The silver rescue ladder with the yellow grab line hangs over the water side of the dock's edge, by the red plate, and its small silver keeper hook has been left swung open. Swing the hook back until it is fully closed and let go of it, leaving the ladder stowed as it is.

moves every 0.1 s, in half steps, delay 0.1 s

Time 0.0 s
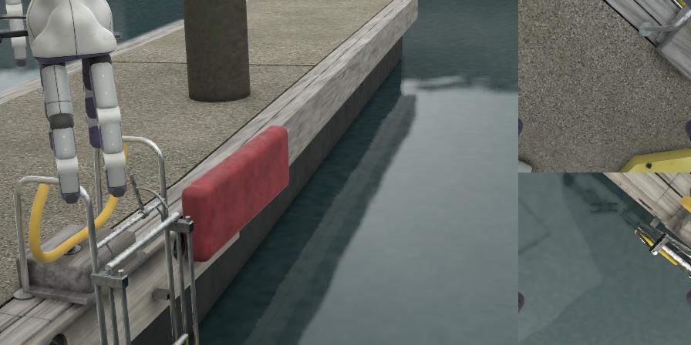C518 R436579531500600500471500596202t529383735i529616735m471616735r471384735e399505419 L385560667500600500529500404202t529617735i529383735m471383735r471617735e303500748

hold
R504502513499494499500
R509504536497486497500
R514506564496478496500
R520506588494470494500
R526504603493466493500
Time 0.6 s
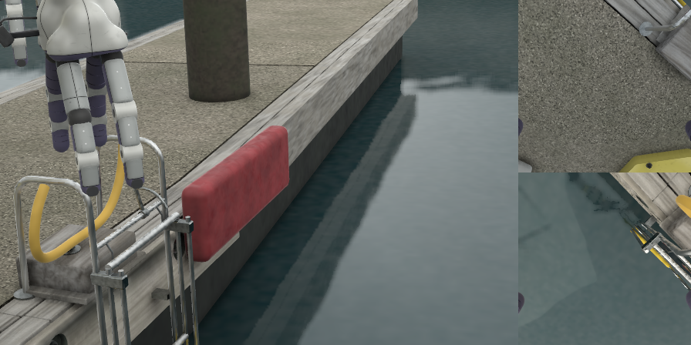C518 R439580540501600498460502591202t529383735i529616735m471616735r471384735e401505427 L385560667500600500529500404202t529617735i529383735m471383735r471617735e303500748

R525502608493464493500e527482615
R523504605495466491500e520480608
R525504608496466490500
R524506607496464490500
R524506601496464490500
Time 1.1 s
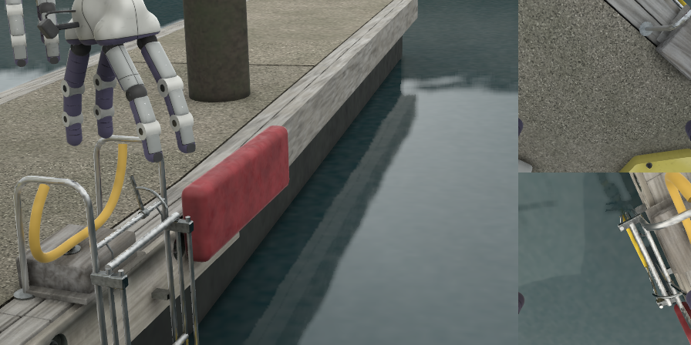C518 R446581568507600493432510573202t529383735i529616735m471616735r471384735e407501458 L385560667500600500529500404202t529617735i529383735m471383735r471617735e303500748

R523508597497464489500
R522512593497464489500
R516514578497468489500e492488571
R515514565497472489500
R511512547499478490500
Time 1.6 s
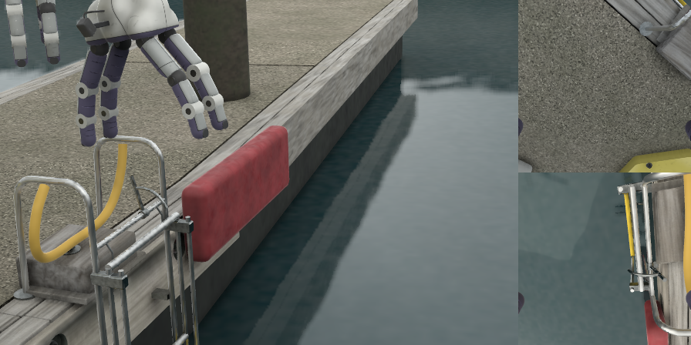C518 R452584592514599491413517546202t529383735i529616735m471616735r471384735e406498485 L385560667500600500529500404202t529617735i529383735m471383735r471617735e303500748

R508512531502482493500
R504508518503488494500
hold
hold
hold
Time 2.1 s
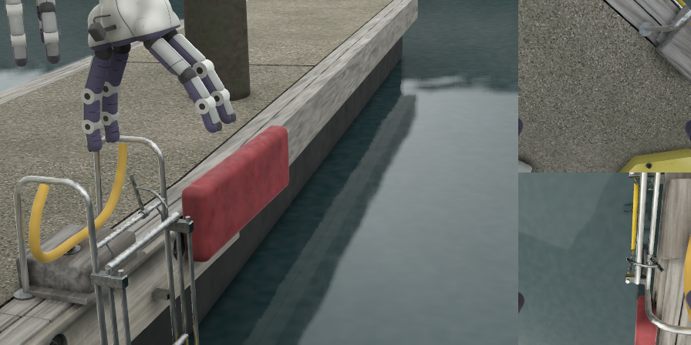C518 R453586598519598492409521535202t529383735i529616735m471616735r471384735e405498492 L385560667500600500529500404202t529617735i529383735m471383735r471617735e303500748

R500504500
R500522500
R501542499
R501560499
R501564499
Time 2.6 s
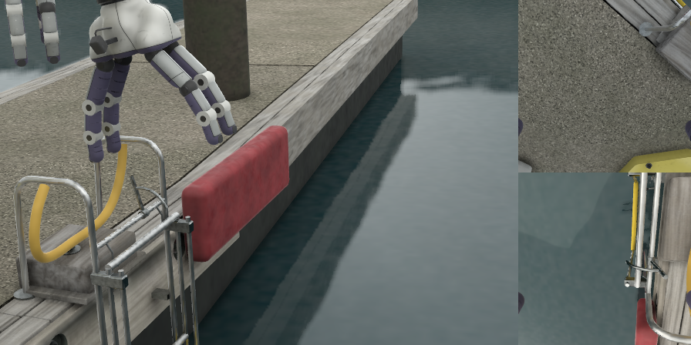C518 R454593598519598492409521536202t529383735i529616735m471616735r471384735e404501492 L385560667500600500529500404202t529617735i529383735m471383735r471617735e303500748

R500562500
R501558499e493522501
R506544497
R513530496
R520516492
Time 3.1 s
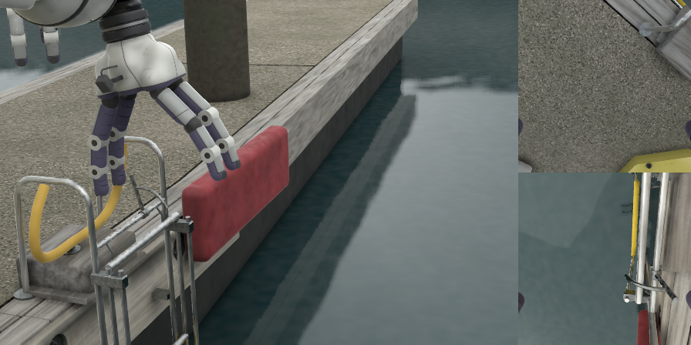C518 R455607597519598492409521536202t529383735i529616735m471616735r471384735e402508493 L385560667500600500529500404202t529617735i529383735m471383735r471617735e303500748

R529504489
R536492485
R540488484
R546492481m500497501
R549498481m500495502
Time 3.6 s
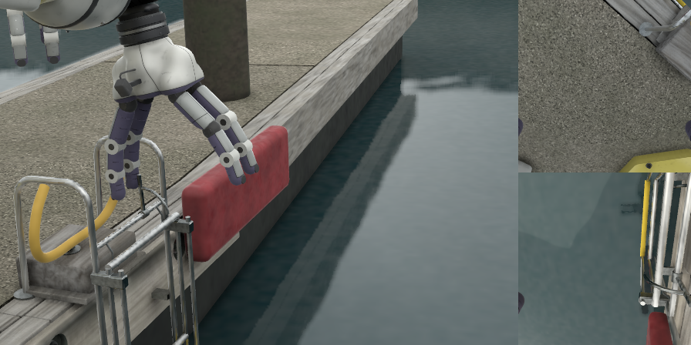C518 R463607594519598492409521535202t529383735i529616735m471621733r471384735e402508493 L385560667500600500529500404202t529617735i529383735m471383735r471617735e302500748

R547508483
R544514483m500492503
R539522483m500490504
R534528484m500489504
R527532488m500489504
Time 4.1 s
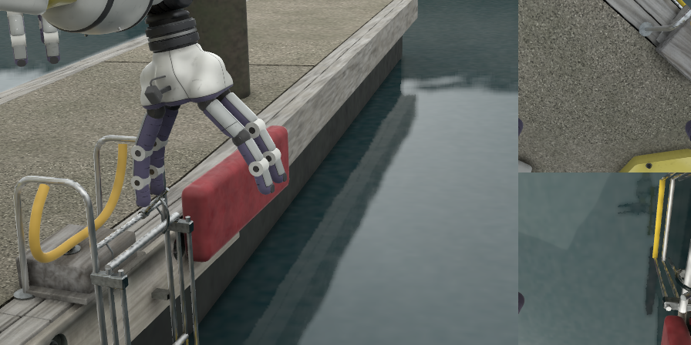C518 R475611590518598493408519536202t529383735i529616735m471621733r471384735e401508495 L385560667500600500529500404202t529617735i529383735m471383735r471617735e303500748

R521532491m500490504
R514528495m500491504
R510524496m500492503
R507520499e500502503
R504516499e500500503
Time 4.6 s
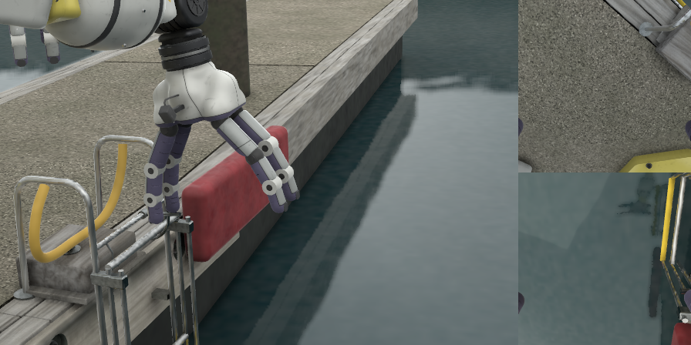C518 R479618588518598493409519536202t529383735i529616735m471615735r471384735e400511498 L385560667500600500529500404202t529617735i529383735m471383735r471617735e303500748

Rm500495502
R501514499497502494500
R500512500m500495502
hold
R499506501
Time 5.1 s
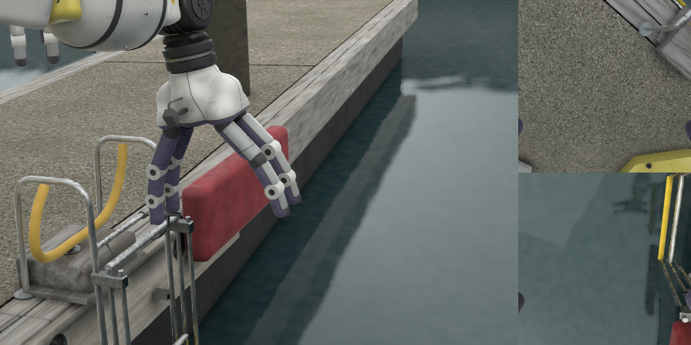C518 R480618588516599495408516536202t529383735i529616735m471616735r471384735e400511497 L385560667500600500529500404202t529617735i529383735m471383735r471617735e303500748

R500486500m500495501
R499460501
R498426504m500499500
R496404504m500505499
R490398504e517446486
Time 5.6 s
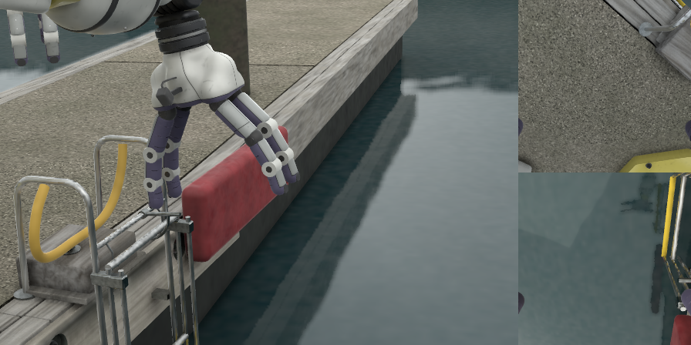C518 R480607588520598494409521536202t529383735i529616735m471612736r471384735e402508495 L385560667500600500529500404202t529617735i529383735m471383735r471617735e302500748

R484396507m500504499e516444491
R481398507e513446493
R477408508
R479432509
R483454508
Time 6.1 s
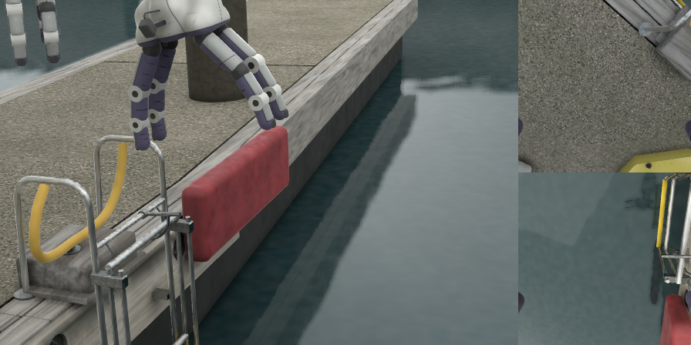C518 R475581590521598494409522536202t529383735i529616735m471616735r471384735e406494489 L385560667500600500529500404202t529617735i529383735m471383735r471617735e302500748

R490478504
hold
hold
hold
hold
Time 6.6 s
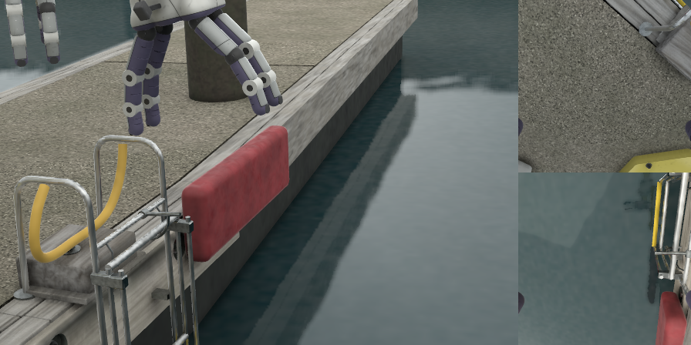C518 R473577590519598493409521536202t529383735i529616735m471616735r471384735e406492490 L385560667500600500529500404202t529617735i529383735m471383735r471617735e303500748

hold
hold
hold
hold
hold
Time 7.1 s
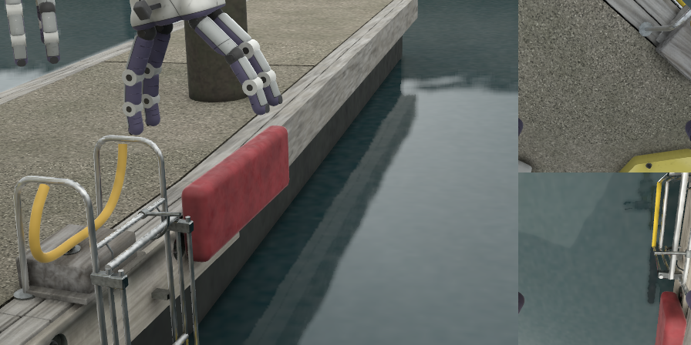C518 R473577590519598493409521536202t529383735i529616735m471616735r471384735e406492490 L385560667500600500529500404202t529617735i529383735m471383735r471617735e303500748

hold
hold
hold
hold
hold
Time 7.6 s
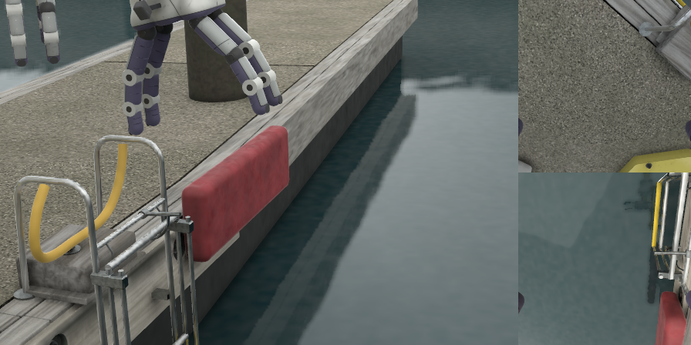C518 R473577590519598493409521536202t529383735i529616735m471616735r471384735e406492490 L385560667500600500529500404202t529617735i529383735m471383735r471617735e303500748

done
